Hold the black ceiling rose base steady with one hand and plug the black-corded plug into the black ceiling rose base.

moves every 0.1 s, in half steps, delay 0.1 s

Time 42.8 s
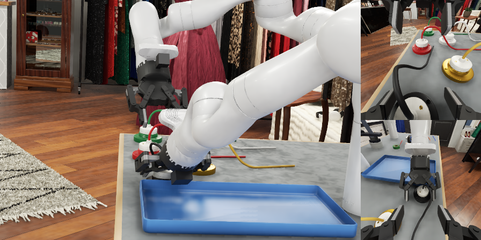C512 R491567563518563424403497474067e554502616 L495590547477556580596500528085e553508426

R491452527499498498500 L515442448
R494470518 L520434441
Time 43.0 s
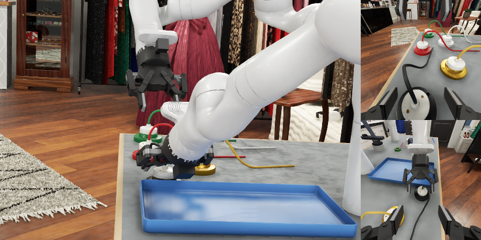C512 R490559567518563424403497474067e553499615 L496586542476556580596501528085e550501420

R500490507 L520428436
L517432440
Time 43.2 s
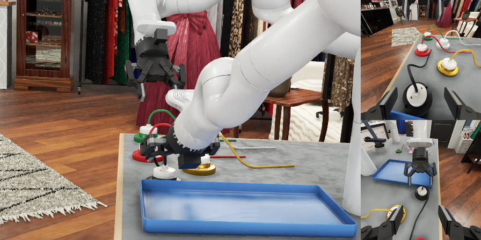C512 R490556569519562424403497474067e551498614 L498578536476555580596501528085e548492412

L515450456
L511470472
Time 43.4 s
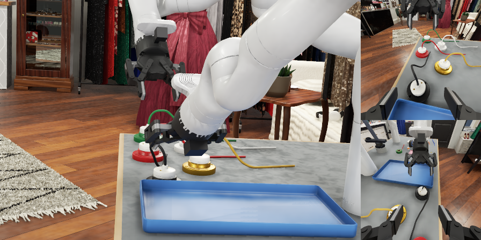C512 R490555570519562424404497474067e551498614 L500570529476555580596501528085e547484405

R500500500 L506486487
hold
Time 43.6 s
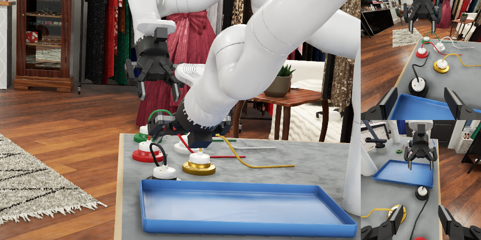C512 R490555570519562424404498474067e551498614 L502567526476556580596501528085e547480401

hold
hold
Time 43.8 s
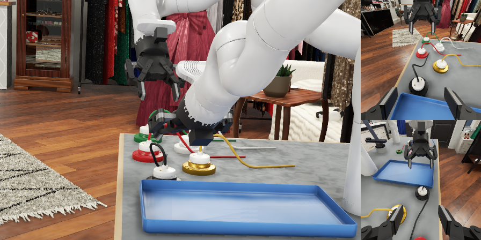C512 R490555570519562424404498474067e551498614 L501566525477556580596500528085e548479401

hold
hold
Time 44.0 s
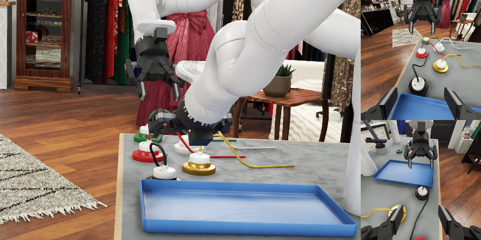C512 R490555570519562424404498474067e551498614 L502566525477556580596500528085e548479401

hold
hold
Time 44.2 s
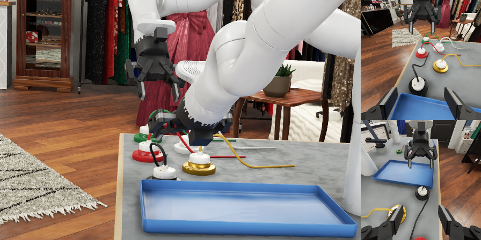C512 R490555570519562424404498474067e551498614 L502566525477556580596500528085e548479401

hold
hold
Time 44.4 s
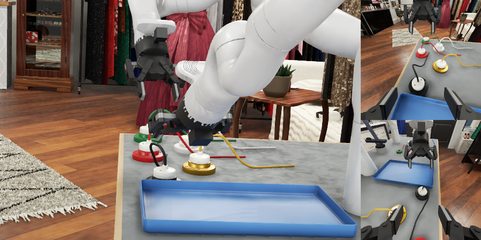C512 R490555570519562424404498474067e551498614 L502566525477556580596500528085e548479401

hold
hold
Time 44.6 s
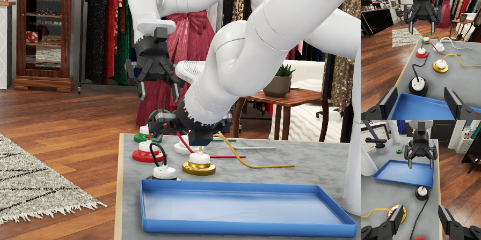C512 R490555570519562424404498474067e551498614 L502566525477556580596500528085e548479401

done
